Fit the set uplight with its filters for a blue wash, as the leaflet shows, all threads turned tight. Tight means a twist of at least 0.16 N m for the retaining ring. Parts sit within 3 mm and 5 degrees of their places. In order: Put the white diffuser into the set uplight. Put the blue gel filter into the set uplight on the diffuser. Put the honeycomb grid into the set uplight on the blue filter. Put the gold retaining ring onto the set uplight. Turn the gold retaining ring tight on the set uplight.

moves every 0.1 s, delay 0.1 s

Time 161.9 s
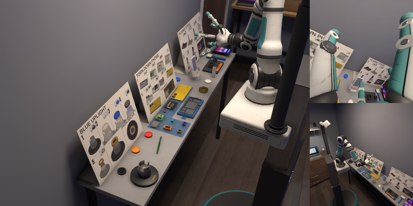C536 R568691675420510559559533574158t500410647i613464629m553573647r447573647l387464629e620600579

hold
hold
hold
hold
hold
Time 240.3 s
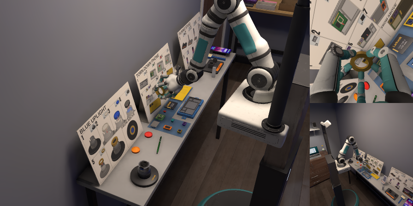C536 R507749621435566538534570437053t500466646i532490646m520528646r480527646l468490646e576611583

R477498452498488499500
R479499451498488498500
R480501451497487496500
R482503451497487492500
R484504451497488489500
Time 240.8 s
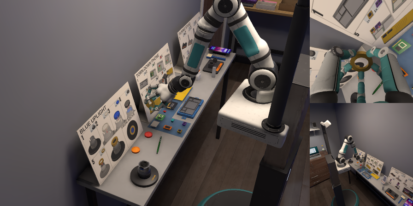C536 R494750593432570520552565445053t500466646i532490646m520528646r480527646l468490646e573611572

R487504451496488486500
R489505453497489485500
R491505454498489485500
R494506453498489484500
R496505453499490484500m495488495r505492496
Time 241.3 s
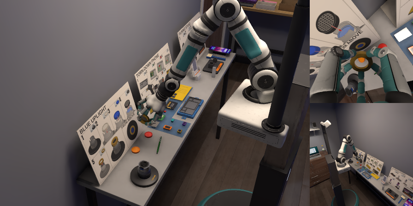C536 R488754566451587503578545456053t500466646i532490646m520528646r480527646l468489646e570611562

R497505452499490484500
R499506450500489484500
R501507449501489485500
R502507450501489485500
R503508450502489485500
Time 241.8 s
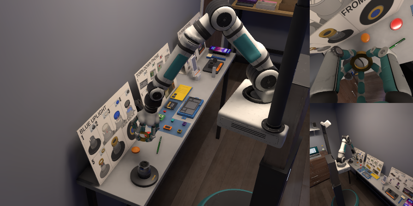C536 R487758539479598498595519474052t500465646i532490646m521528646r480527645l468489646e564616551

R504510449502489487500
R504511452502490490500
R502509459501491493500
R501507469500493496500
R501505478500496499500
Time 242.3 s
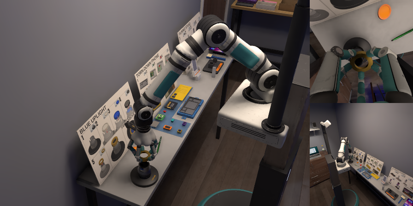C536 R488764514500600500600500493052t500465646i532490646m521528646r480527645l468489646e556626537

R502503488500498500500
R501500495
hold
hold
hold
hold
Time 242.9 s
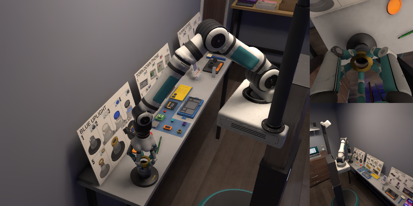C536 R488766509500600500600500495052t500465646i532490646m521528646r480527645l468489646e554629534

hold
Rt500510496i492503497r504492497l508503497
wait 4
R502499502
hold
R502498501
hold
hold
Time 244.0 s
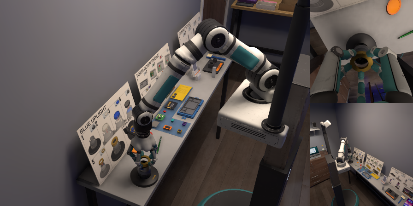C536 R488766509500600500600500495052t500466646i532490646m521528646r480527645l469489646e554629534

R501503500
R501507500
R501507500
R501504500
R502503500
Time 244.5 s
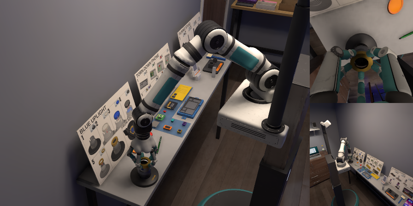C536 R488768509500600500600500495052t500466646i532490646m521528646r480527645l469489646e553630534

R502502501
R501501501
hold
hold
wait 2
R501500500500522500500
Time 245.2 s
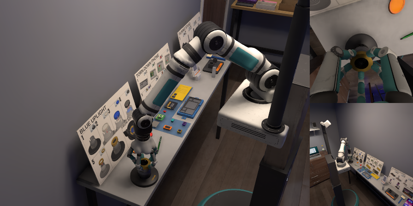C536 R488769509500600500600500495052t500466646i532490645m520528646r480527645l468489646e553631533

R501500500500544500500
R502500501499552500500
R502500501499553500500
R501500500500553500500
R501500500500552500500
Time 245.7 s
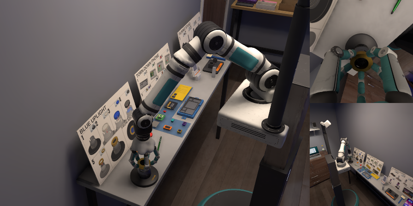C536 R488769509500600500571500430052t500466646i532490645m521528646r480527645l469490646e553631534

R502500500500552500500
R502500500500553500500
R502500500500553500500
R502500500500552500500
R502500500500552500500
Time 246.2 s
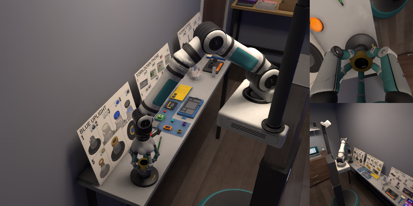C536 R488770509500600500479500402052t500466646i532490645m521528646r480527645l469489646e553631533

R502500500500552501500
R502500500500553501500
R501500500500553500500
R501500500500552500500
R501500500500552501500i492502498r504493497
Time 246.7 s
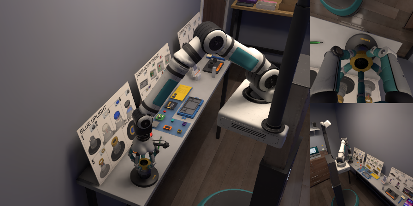C536 R488770509500600500406500465052t500466646i532490645m521528646r480527645l469489646e553631533

R501500500500552501500
R501500500500552500500
R501500500500553500500
R501500500500553500500
R501500500500552500500
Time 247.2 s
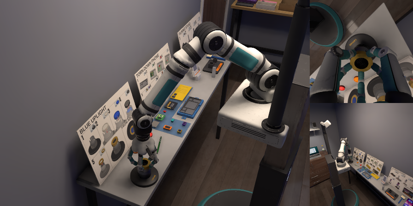C536 R488770509500600500420500560052t500466646i532489645m521528646r480527645l469489646e552631533

R501500500500552500500
R501500500501553501500
R501500500501553500500
R501500500500552500500
R501500500500552500500
